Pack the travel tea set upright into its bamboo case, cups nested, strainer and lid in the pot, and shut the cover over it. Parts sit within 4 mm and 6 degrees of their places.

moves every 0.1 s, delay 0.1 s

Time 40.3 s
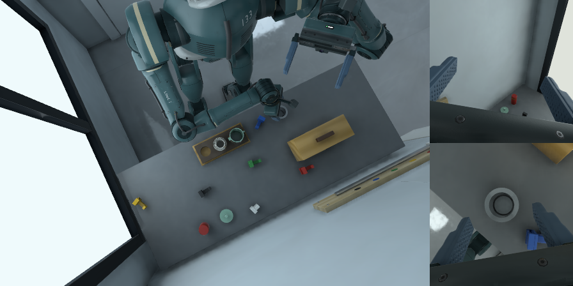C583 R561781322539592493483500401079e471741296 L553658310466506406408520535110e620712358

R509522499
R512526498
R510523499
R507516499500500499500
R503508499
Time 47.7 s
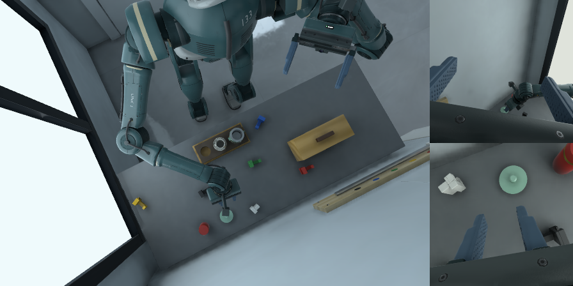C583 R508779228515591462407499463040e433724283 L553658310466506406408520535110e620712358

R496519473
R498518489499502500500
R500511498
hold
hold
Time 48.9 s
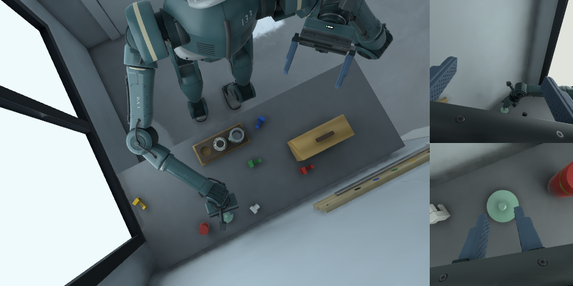C583 R507789217514591460406500466034e440727283 L553658310466506406408520535110e620712358

R504523490
R503516493500500500500
R501508496
hold
hold
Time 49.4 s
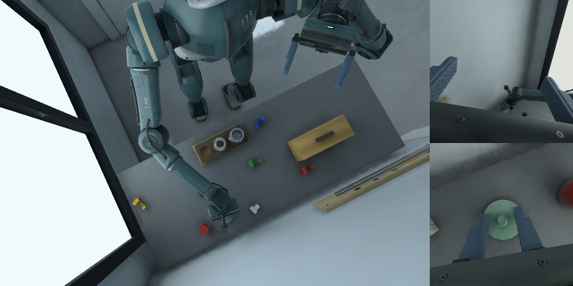C583 R508799213514591461406499466034e448730284 L553658310466506406408520535110e620712358

R500500500500500500466
hold
hold
hold
hold
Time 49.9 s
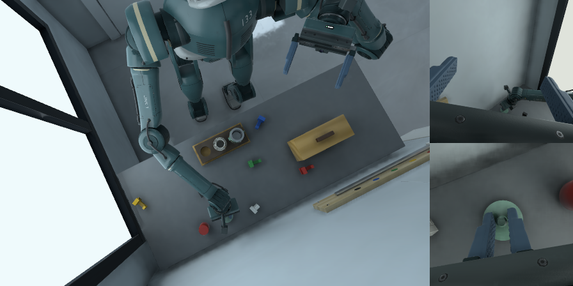C583 R508799213514591461406500466014e448730284 L553658310466506406408520535110e620712358

hold
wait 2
R500493500
R500484500
R500469501
R501458505
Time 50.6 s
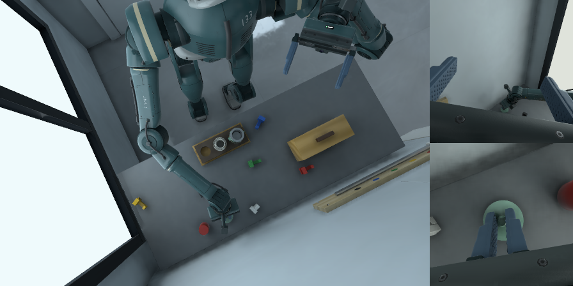C583 R508796213514591460406499466012e447729284 L553658310466506406408520535110e620712358

R501451511
R502452518
R504459529
R506468540
R507481548
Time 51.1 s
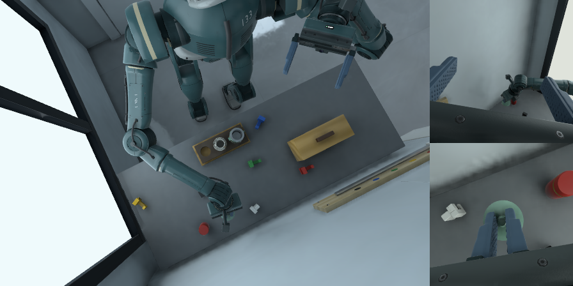C583 R509773220514591460406500466012e438721281 L553658310466506406408520535110e620712358

R507492552
R507499554
R507501554
R508502555e498505502
R508502555e503504501
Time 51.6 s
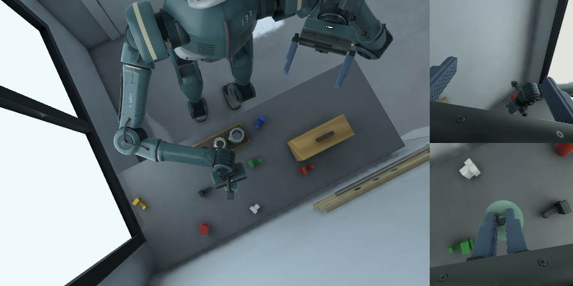C583 R513767247514591460406500466012e432722282 L553658310466506406408520535110e620712358

R508500554
R508501554
R507501554
R507502554
R507504551
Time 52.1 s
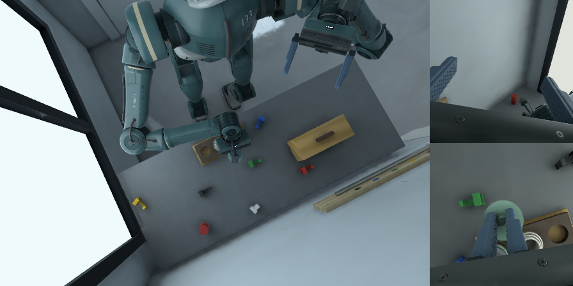C583 R517767275514591460406499466012e436725283 L553658310466506406408520535110e620712358

R507506546e522501498
R505509530e516496497
R502511514
R500509505
hold
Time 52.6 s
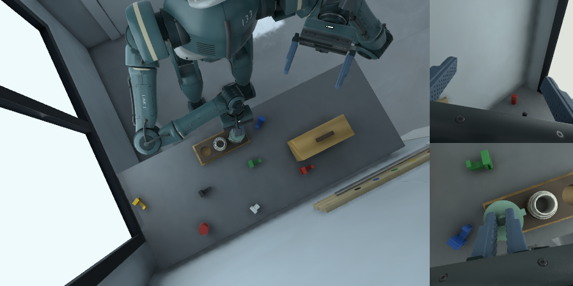C583 R519771294514591460406499466012e445728283 L553658310466506406408520535110e620712358

hold
hold
R500506499
R501513499
R501518500
R500518500
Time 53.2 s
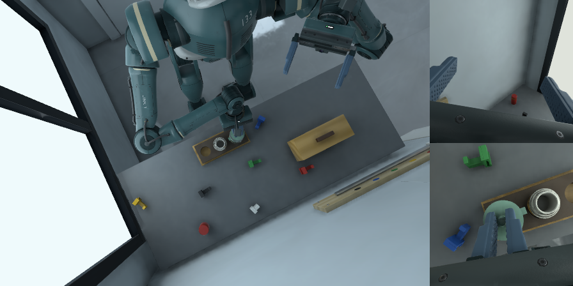C583 R519775295514591461406499466012e444729284 L553658310466506406408520535110e620712358

R500516500
R500513500
R500507500
hold
hold
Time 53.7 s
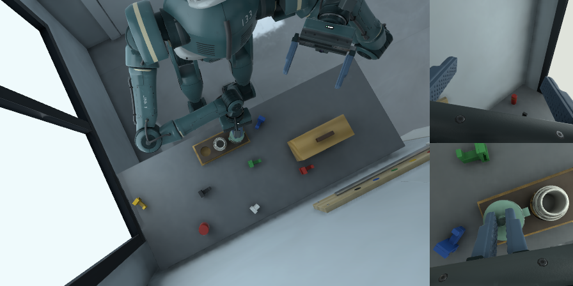C583 R519782295514591460406499466012e443732286 L553658310466506406408520535110e620712358

R500500500500500500514
hold
hold
hold
R500500500
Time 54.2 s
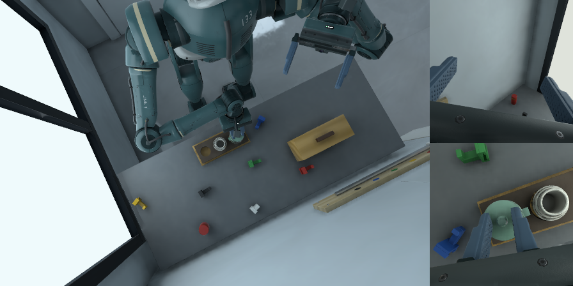C583 R519782295514591460406499466026e443732286 L553658310466506406408520535110e620712358

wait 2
R500493500
R499485497500500500505
R494480483500502500500
R486481466500503501505
R482487455500503500500
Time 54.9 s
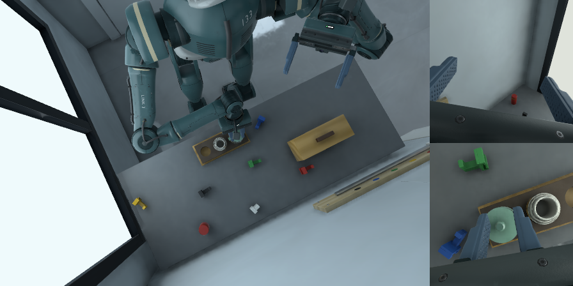C583 R518776290513591460405499467035e442730284 L553658310466506406408520535110e620712358

R480493450500503500504
R479498448
R479499447500502500504
R479500447500503500500e478487501
R479500448500503500505
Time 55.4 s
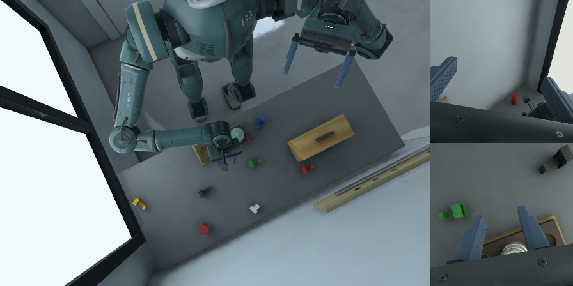C583 R507773263511591460404499472043e427722284 L553658310466506406408520535110e620712358

R479500449500503500500
R479500448500503500505
R479499448499503500500
R480500448499502500503
R479500448499502500500
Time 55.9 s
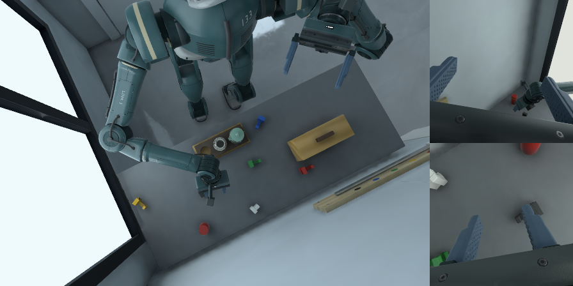C583 R496773236509591460403499477056e421718284 L553658310466506406408520535110e620712358

R480501449500502500504
R481503451500503500500
R482506455
R487508468499502500500
R493509482499502500500
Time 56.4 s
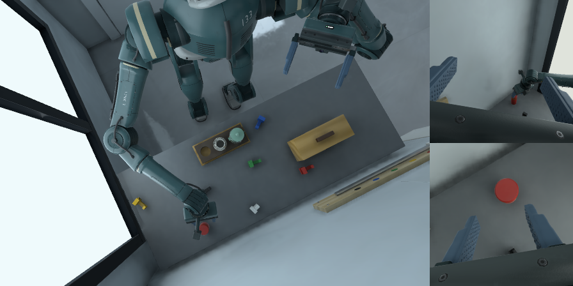C583 R486775210507591459402499481060e426717282 L553658310466506406408520535110e620712358

R498507493
R500503498500501500503
hold
hold
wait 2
R500507497500500500496
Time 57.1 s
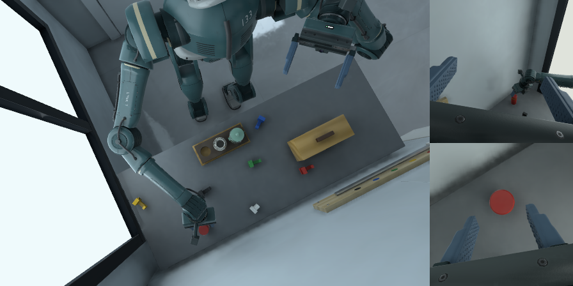C583 R485777208507591459402499483063e428718282 L553658310466506406408520535110e620712358

R500514493500500500493
R501521490
R502524488
R502522489
R502517492499500500500
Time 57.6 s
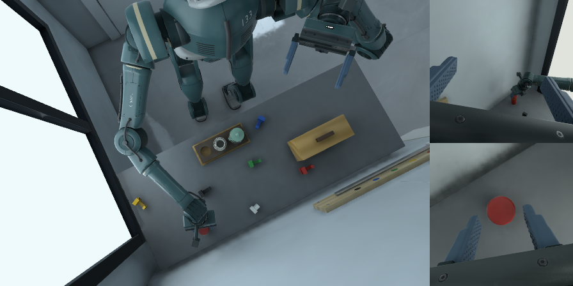C583 R485785204507591459402499483056e434721282 L553658310466506406408520535110e620712358

R501509496
hold
hold
R500500500500500500460
R500500500500500500460
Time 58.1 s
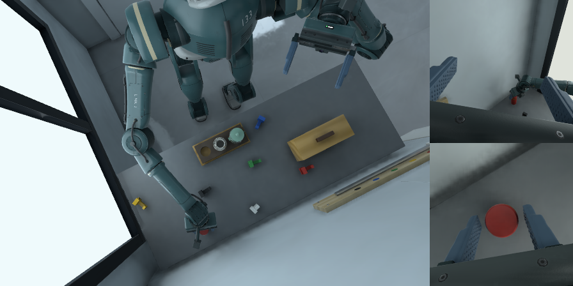C583 R486790202507591458402499483056e437723282 L553658310466506406408520535110e620712358

R500500500500500500460
R500500500500500500460
R499500500500500500461
hold
R500500500
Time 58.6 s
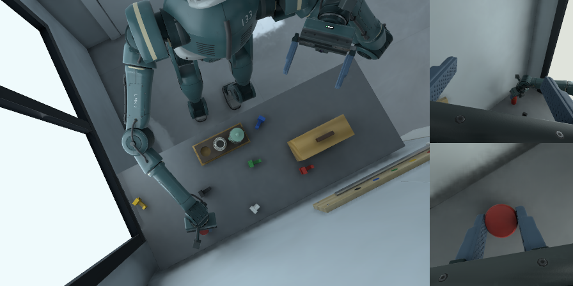C583 R486790202507591459402499483038e437723282 L553658310466506406408520535110e620712358

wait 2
R500493500500501500500
R500483500
R500469504500504500500
R500459511500506500500
R500457522500508500500
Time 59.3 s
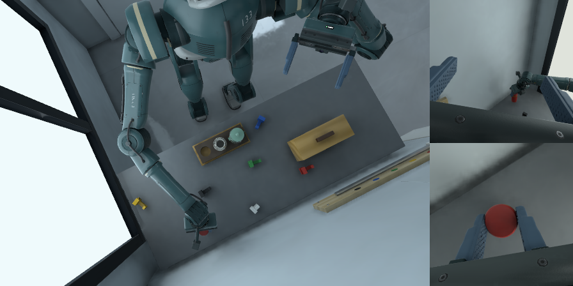C583 R486781203505591458401499486038e435720281 L553658310466506406408520535110e620712358

R500464535501509500500
R500477547501509500500
R500489553500509500500e475495506
R501497555500508500500
R501500556501507500500
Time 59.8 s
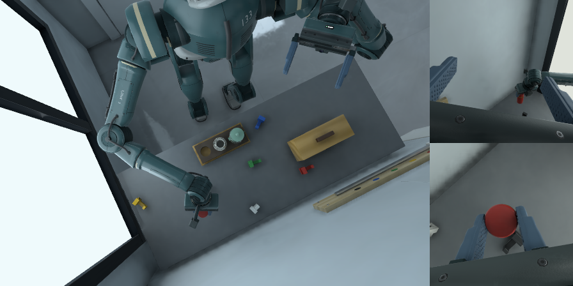C583 R486767224499590457400499502038e422714283 L553658310466506406408520535110e620712358

R501501557501507500500
R501502557501508500500
R501502556501509500500
R501502557501509501500
R501503557501509501500
